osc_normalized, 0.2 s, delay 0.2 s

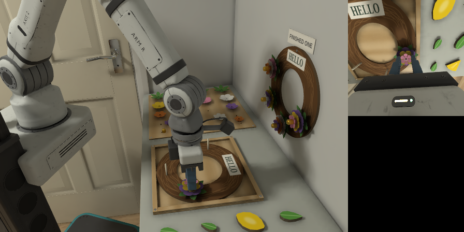R -26 -510 49, 0 -1 -100, -91 -41 0, 28. Base. Camera -473 -663 499, 81 33 -50, 33 -94 -8

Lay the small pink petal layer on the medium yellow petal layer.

[0.000, 0.000, 0.000, 0.000, 0.000, 0.000, 0.51, 0.000, 0.000, 0.000]
